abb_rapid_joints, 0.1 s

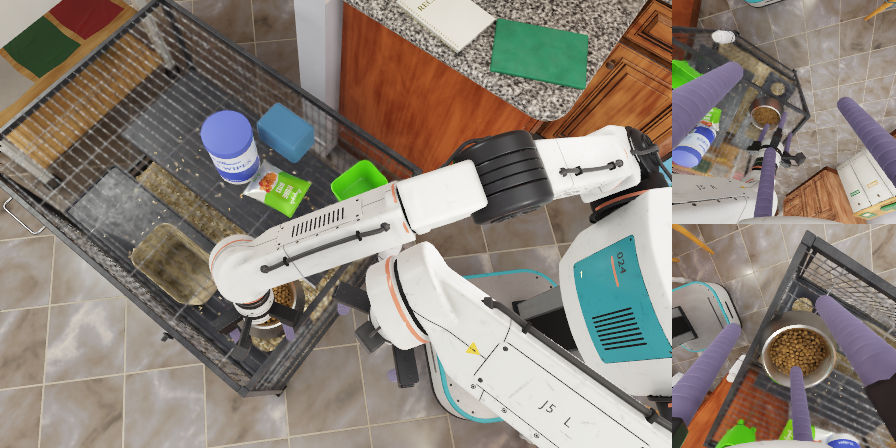R joints 128 -13 -1 61 46 -77 82, 747 -57 113, 0 22 -97, 87 49 11, 94. L joints 152 9 49 83 6 -102 78, 547 2 354, 0 0 -100, 0 100 0, 116. Torso joints 707. Camera 642 74 1035, -6 -33 -94, -99 13 2
T_ROB_R: MoveAbsJ [127.7,-13.4,-1.1,61.1,45.8,-77.2,82.0], vmax, fine, tool0;
T_ROB_R: g_MoveTo 94.0;
T_ROB_L: MoveAbsJ [152.4,9.0,49.1,82.7,5.5,-102.5,78.3], vmax, fine, tool0;
T_ROB_L: g_MoveTo 116.0;
Set_torso [707.0];

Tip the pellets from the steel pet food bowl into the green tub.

T_ROB_R: MoveAbsJ [126.4,-13.7,-1.2,61.0,45.5,-75.8,81.4], vmax, fine, tool0;
T_ROB_R: g_MoveTo 54.0;
T_ROB_L: MoveAbsJ [152.4,8.9,49.1,82.7,5.5,-102.5,78.3], vmax, fine, tool0;
